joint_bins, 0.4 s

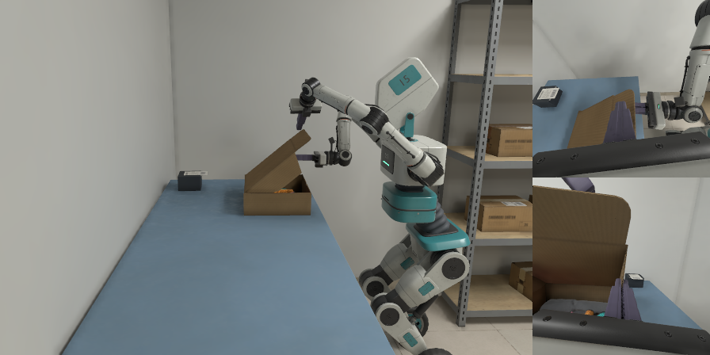R joints 136 20 -142 133 -164 88 143, 564 -146 183, 100 -4 1, -4 -100 -6, 2. L joints 132 11 -106 52 -25 73 -37, 527 -79 335, 11 -70 -71, -99 -16 0, 0. Torso joints 198. Base. Camera 712 2005 611, -2 -97 -24, -100 2 0

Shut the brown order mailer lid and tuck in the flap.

128 128 128 128 128 128 128 8 132 136 125 157 124 105 143 8 128 128 128 128
